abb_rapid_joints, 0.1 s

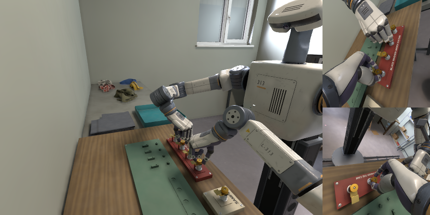R joints 66 43 -66 102 110 -92 -76, 428 -133 62, 0 0 -100, -70 71 0, 9, tips 15 30 124, 15 64 125, 7 44 74, -10 40 66, -21 39 59. L joints 55 32 -64 127 47 -82 36, 430 8 62, 0 0 -100, -70 71 0, 7, tips 15 -31 124, 15 -64 125, 7 -43 74, -10 -40 66, -21 -39 60. Torso joints 658. Base. Camera 740 439 457, -32 -88 -35, -94 34 0
T_ROB_R: MoveAbsJ [65.5,42.7,-66.1,102.2,110.1,-92.3,-76.2], vmax, fine, tool0;
T_ROB_R: g_MoveTo 8.7;
T_ROB_R: Set_thumb [14.6,30.0,124.2];
T_ROB_R: Set_index [15.1,64.0,125.4];
T_ROB_R: Set_middle [6.7,43.5,74.2];
T_ROB_R: Set_ring [-10.0,40.2,65.6];
T_ROB_R: Set_little [-21.4,39.4,59.4];
T_ROB_L: MoveAbsJ [55.5,32.0,-64.0,127.3,46.8,-81.8,36.3], vmax, fine, tool0;
T_ROB_L: g_MoveTo 7.4;
T_ROB_L: Set_thumb [14.8,-31.2,124.3];
T_ROB_L: Set_index [15.5,-64.3,125.1];
T_ROB_L: Set_middle [6.6,-43.1,73.8];
T_ROB_L: Set_ring [-9.7,-40.1,66.0];
T_ROB_L: Set_little [-21.1,-39.2,59.7];
Set_torso [658.3];
Set_base [0.0,0.0,0.0];

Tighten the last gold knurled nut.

T_ROB_R: MoveAbsJ [65.1,43.6,-65.6,103.0,109.7,-90.4,-73.6], vmax, fine, tool0;
T_ROB_R: g_MoveTo 3.4;
T_ROB_R: Set_thumb [14.6,34.0,124.2];
T_ROB_R: Set_index [15.2,59.0,125.4];
T_ROB_R: Set_middle [6.6,43.6,74.6];
T_ROB_R: Set_ring [-10.0,40.3,65.4];
T_ROB_R: Set_little [-21.2,39.4,59.5];
T_ROB_L: MoveAbsJ [55.7,32.7,-63.8,126.8,49.0,-80.0,32.9], vmax, fine, tool0;
T_ROB_L: g_MoveTo 3.8;
T_ROB_L: Set_thumb [14.7,-33.2,124.2];
T_ROB_L: Set_index [15.5,-60.3,125.1];
T_ROB_L: Set_middle [6.6,-43.2,74.1];
T_ROB_L: Set_ring [-9.8,-40.2,65.4];
T_ROB_L: Set_little [-20.7,-39.0,60.0];
Set_base [0.0,-0.1,0.0];
